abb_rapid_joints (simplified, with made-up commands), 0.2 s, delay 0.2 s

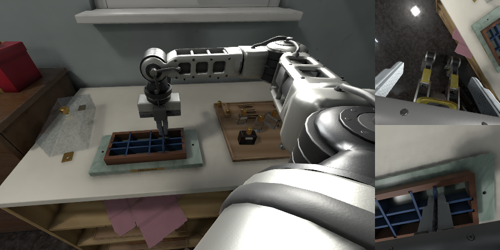R joints 83 62 -85 111 -94 89 88, 412 -274 70, 1 0 -100, -64 -76 -1, 4. L joints 148 26 -111 91 140 -98 59, 360 99 379, 0 0 -100, 0 -100 0, 110. Torso joints 297. Base. Head -46 42. Camera 98 -60 427, 52 -53 -67, -72 -70 0
T_ROB_R: MoveAbsJ [82.7,62.5,-85.3,111.0,-94.0,89.1,88.5], v10, fine, tool0;
T_ROB_R: g_MoveTo 3.7;
T_ROB_L: MoveAbsJ [147.7,25.8,-110.6,90.8,140.4,-98.3,59.1], v10, fine, tool0;
T_ROB_L: g_MoveTo 110.0;
Set_torso [297.0];
Set_base [0.0,0.0,0.0];
Set_head [-45.9,41.9];

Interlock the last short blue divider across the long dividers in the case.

T_ROB_R: MoveAbsJ [81.6,62.4,-85.8,110.8,-95.0,87.9,88.4], v40, fine, tool0;
T_ROB_R: g_MoveTo 0.0;
